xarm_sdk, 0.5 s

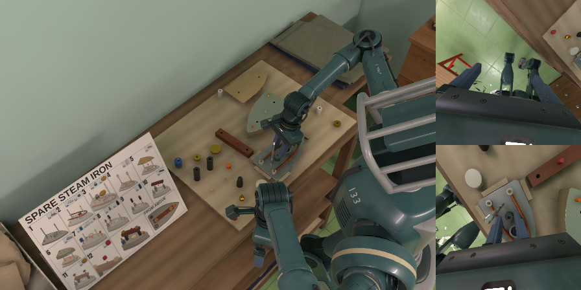R 348 -244 71, 13 15 -98, 74 -67 0, 25. L 300 186 266, 0 0 -100, 0 -100 0, 110. Base. Camera 245 739 1361, 18 -58 -79, -95 -31 0
right.set_servo_cartesian([348.4, -244.3, 71.1, -179.9, -11.5, 48.0])
right.set_gripper_position(192)
left.set_servo_cartesian([299.5, 186.4, 265.5, -180.0, 0.0, 0.1])
left.set_gripper_position(850)
base.move(0.0, 0.0, 0.0)

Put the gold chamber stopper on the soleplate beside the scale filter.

right.set_servo_cartesian([366.6, -242.6, 172.4, -179.9, -10.3, 41.7])
left.set_servo_cartesian([299.5, 186.5, 265.6, -180.0, 0.0, 0.1])
